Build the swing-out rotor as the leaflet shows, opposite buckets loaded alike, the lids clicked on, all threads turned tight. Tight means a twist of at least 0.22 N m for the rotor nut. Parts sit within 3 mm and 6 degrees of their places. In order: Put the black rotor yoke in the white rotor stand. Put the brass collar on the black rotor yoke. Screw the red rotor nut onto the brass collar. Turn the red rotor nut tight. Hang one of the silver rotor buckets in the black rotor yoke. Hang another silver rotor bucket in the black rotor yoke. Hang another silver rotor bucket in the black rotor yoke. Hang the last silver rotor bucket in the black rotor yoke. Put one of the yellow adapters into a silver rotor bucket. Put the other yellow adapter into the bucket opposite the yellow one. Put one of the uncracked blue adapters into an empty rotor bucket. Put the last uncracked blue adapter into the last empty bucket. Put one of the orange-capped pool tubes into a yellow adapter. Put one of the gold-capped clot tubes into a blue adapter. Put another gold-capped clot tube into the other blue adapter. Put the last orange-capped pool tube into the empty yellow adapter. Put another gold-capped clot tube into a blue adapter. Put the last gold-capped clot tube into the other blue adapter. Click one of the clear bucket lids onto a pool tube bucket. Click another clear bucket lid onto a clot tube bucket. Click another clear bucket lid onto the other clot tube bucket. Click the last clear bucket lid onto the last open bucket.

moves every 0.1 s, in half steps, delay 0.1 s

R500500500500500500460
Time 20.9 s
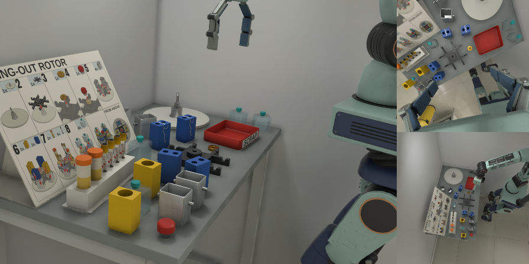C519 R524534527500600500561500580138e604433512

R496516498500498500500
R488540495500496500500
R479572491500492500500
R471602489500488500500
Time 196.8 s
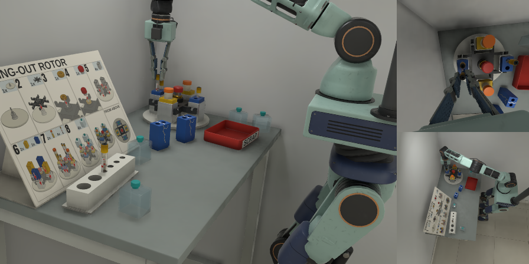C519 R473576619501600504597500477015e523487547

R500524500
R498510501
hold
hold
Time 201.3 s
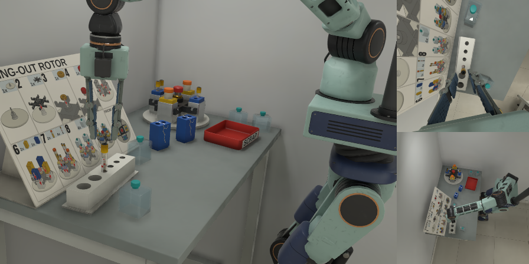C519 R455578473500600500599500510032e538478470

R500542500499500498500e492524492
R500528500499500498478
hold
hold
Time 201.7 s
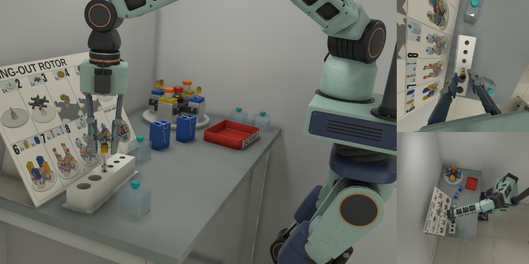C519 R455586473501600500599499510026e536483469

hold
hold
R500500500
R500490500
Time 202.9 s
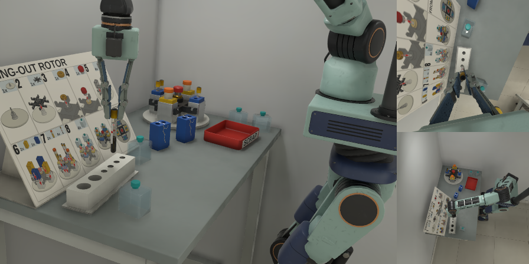C519 R460568485500600500600500507015e542470473

R548488622501508498500
R548488622501510498500
R548488622502510499500
R549488624502508499500
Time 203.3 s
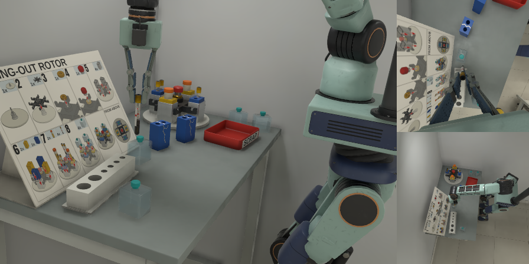C519 R471565512500600500600500500015e545460481

R548488620502508499500e502478543
R546488620502508499500e499484542
R549488624502508499500
R549488624499510498500
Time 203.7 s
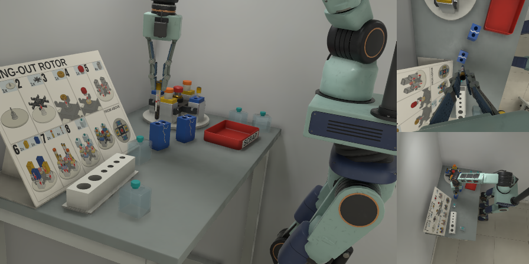C519 R481562538500600500600500494015e546454492

R548488620499510498500
R548490620502508499500
R548490620502508499500e487500551
R548488622502508499500e484506554
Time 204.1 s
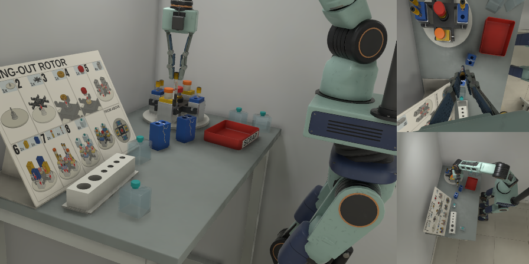C519 R492560565500600500599500488015e545452505

R548488622502508499500e486508562
R548490620500508500500e487510566
R546492614500508500500e485514566
R536502594502508499500
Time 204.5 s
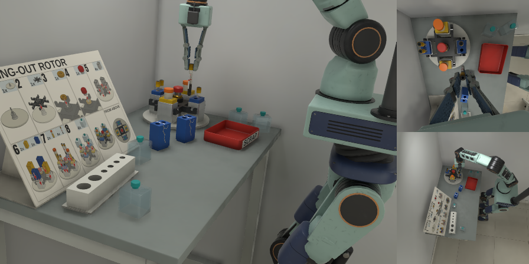C519 R503558592500600499598499481015e542453519

R523514560
R512518530
R505510509
R500502500
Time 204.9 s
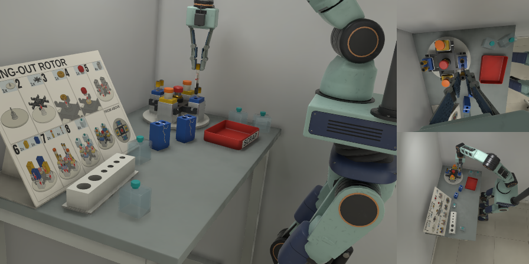C519 R507560604501600500598499479015e539457528

hold
hold
R500508500
R500518500
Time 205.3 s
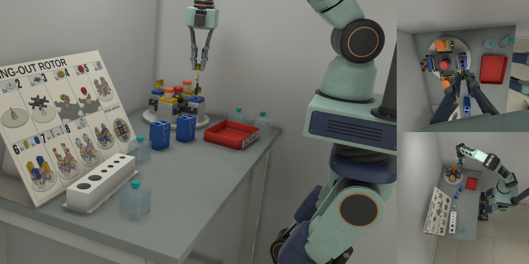C519 R507560603501600500598499479015e539457528

R500526500
R500530500
R500544500
R500556500
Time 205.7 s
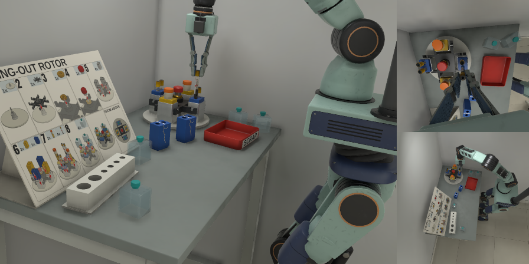C519 R507566603501600500598499479015e537458529

R500562500
R500556500
R500540500
R500524500e490514501
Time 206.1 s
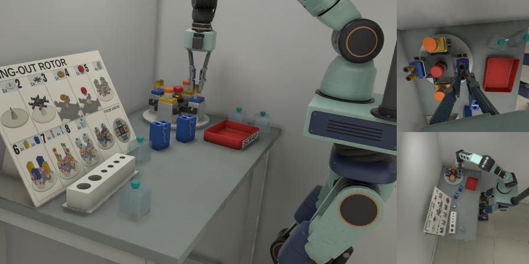C519 R507579603501600500598499479015e533463532

hold
hold
hold
hold
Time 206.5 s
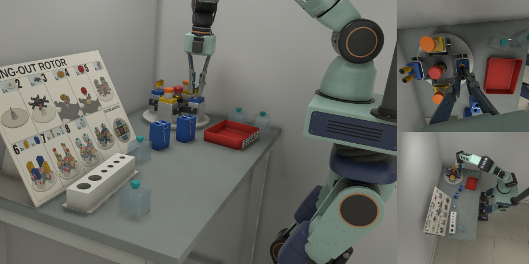C519 R507581603501600500598499479015e532465532

hold
R500500500500500500510
hold
hold
hold
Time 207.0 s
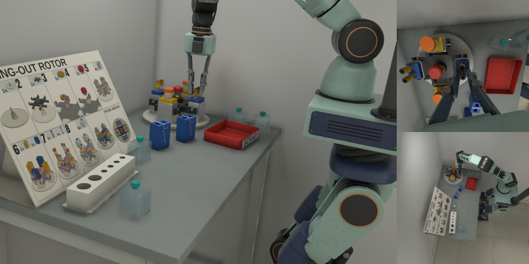C519 R507581603501600500598499479025e532465532

R500490500
R500466500
R511450501500492500535
R532452504500476500500
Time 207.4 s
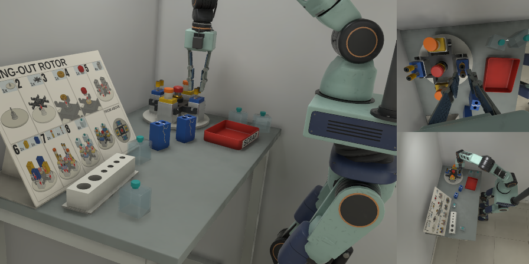C519 R507576603501600500598500480025e533464532

R560468508500456500500
R587492513498436501500
R604514515498422501500
R610528515500418500500
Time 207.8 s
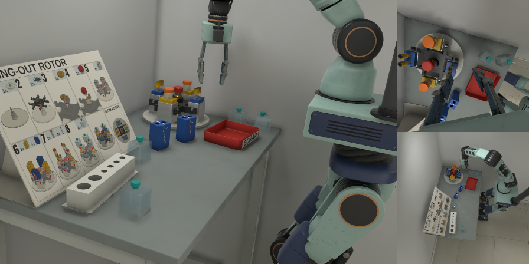C519 R523572606500600500598500519060e543454534

R601540512499422498500e539482543
R586554511499432498500e523498547
R563556510499450498500
R536548504500474500500
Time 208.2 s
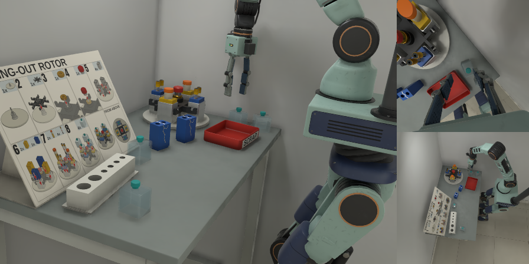C519 R543582608500600500574500567060e552450545

R513532501502490499500
R502514499
hold
hold
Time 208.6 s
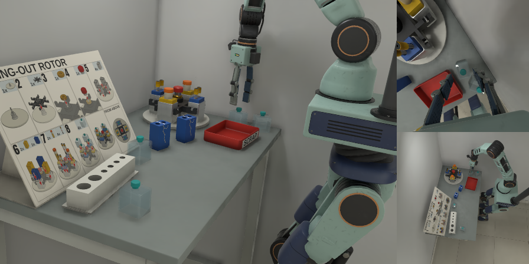C519 R546587609500600500569500573060e553452550

hold
R500518500
R502538501
R502550501
R500552500
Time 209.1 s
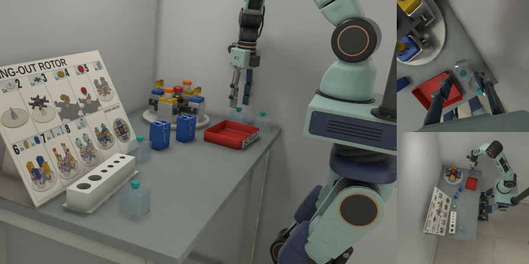C519 R546591609500600500569500573060e551454552

R500540500
R500524500500500500473
hold
R500502500
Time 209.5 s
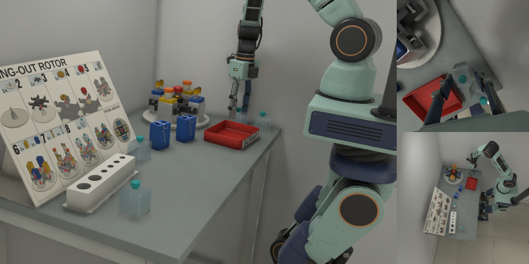C519 R546600609501600500569500573060e549459557

hold
hold
hold
R498498501
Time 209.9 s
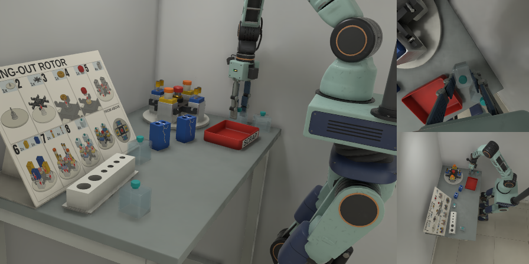C519 R546600609501600500569500573043e549459557

R494480502
R485456506500498500500
R462434519500492500500
R436426530498486501500
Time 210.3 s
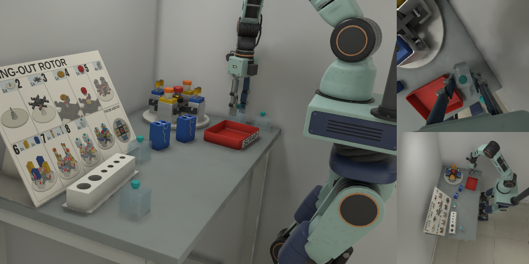C519 R545595609500600500568500573042e550457555

R421424538500484500500e485500477
R416424540500482500500e481506483
R413424539500482500500
R414428540500482500500
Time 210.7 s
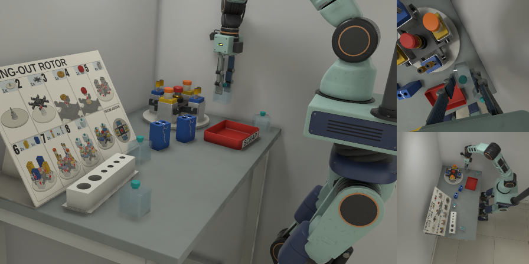C519 R529579617500600500559500581042e547456549

R412430543501482502500
R410438541501482502500
R418458539501482502500
R430484534501486502500
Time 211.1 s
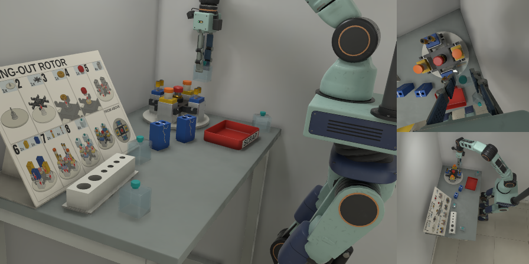C519 R510563626501600500548500588042e544461552

R456510522501492502500
R478526510501496502500
R492520502
hold
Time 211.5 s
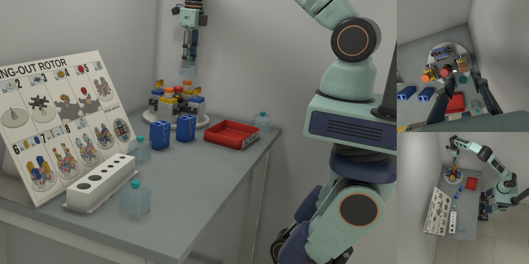C519 R499564631501600500541500591042e540468558

hold
R500500500
hold
hold
R502518501
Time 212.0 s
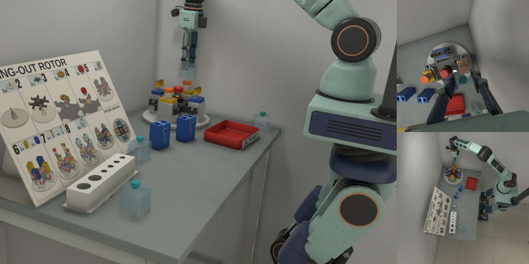C519 R499564631500600500541500591042e540468558

R504538501
R502550501
R502548499
R500540500e485520500
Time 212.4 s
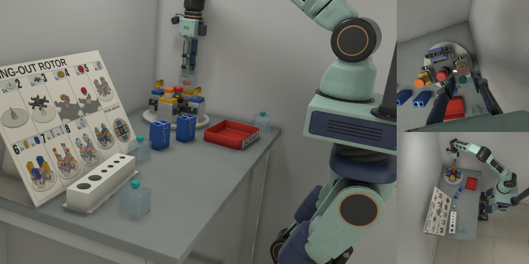C519 R499573631500600500541500591042e539471559

R500530500e487516499
R499524498e494510502
R500520500
R500518500
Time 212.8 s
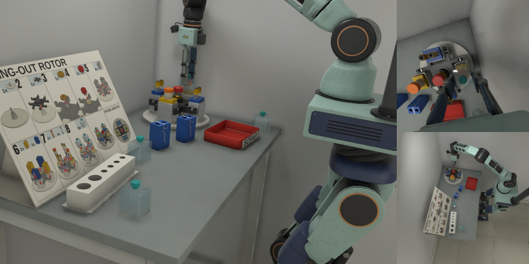C519 R499579631500600500541500591042e536474559

R500522500
R500524500
R502520499
R502512499
